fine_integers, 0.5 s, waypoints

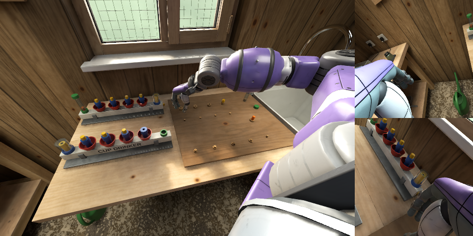R 453 -371 113, 0 0 -100, 100 0 0, 28, tips 15 25 125, 24 69 126, 6 68 126, -10 40 66. L 399 361 340, 0 0 -100, -100 0 0, 96, tips 15 12 123, 21 -106 124, 4 -106 125, -13 -107 122. Base. Head -44 44. Camera 147 -57 474, 52 -50 -70, -69 -72 0
45316,-37109,11329,-22231,-22153,6,2823,1459,2538,12450,2351,6874,12595,596,6846,12556,-986,4033,6580,39932,36083,34047,22196,-22192,19,9600,1507,1200,12308,2107,-10567,12423,399,-10621,12530,-1252,-10689,12154,0,0,0,-7648,7686

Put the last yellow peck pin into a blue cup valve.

41599,-55672,7170,-22258,-22150,25,2830,1470,2538,12452,2349,6881,12593,593,6878,12556,-990,4065,6568,39941,36078,34051,22202,-22195,7,9600,1507,1200,12309,2107,-10566,12423,399,-10620,12530,-1252,-10689,12154,-1,-3,-2,-7639,7685
